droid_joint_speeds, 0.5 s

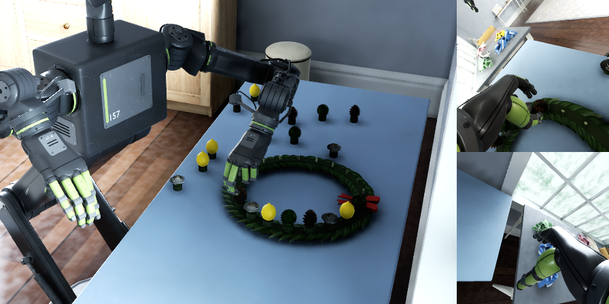R joints 76 89 -38 115 -91 91 -154, 382 -412 1076, 0 0 -100, 100 0 0, 96, tips 15 -12 123, 21 106 124, 4 106 125, -13 107 122, -28 104 102. L joints 60 47 -59 118 91 -72 -26, 378 91 868, 0 0 -100, -3 100 0, 42, tips 15 -18 124, 24 -75 125, 7 -75 125, -10 -41 61, -22 -40 56. Torso joints 337. Base. Camera 1235 -1046 1775, -54 68 -50, 78 63 2

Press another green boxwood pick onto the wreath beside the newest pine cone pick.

[0.00, 0.00, 0.00, 0.00, 0.00, 0.00, 0.00, 0.00, 0.000, 0.000, 0.000, 0.000, 0.000, 0.000, 0.000, 0.000, 0.000, 0.000, 0.000, 0.000, 0.000, 0.000, 0.000, 0.18, -0.03, 0.10, 0.01, 0.16, -0.16, 0.12, 0.56, 0.000, 0.000, 0.000, 0.000, 0.000, 0.000, 0.000, 0.000, 0.000, 0.000, 0.001, 0.007, -0.001, 0.001, 0.005, 0.000, 0.000, 0.000, 0.000]
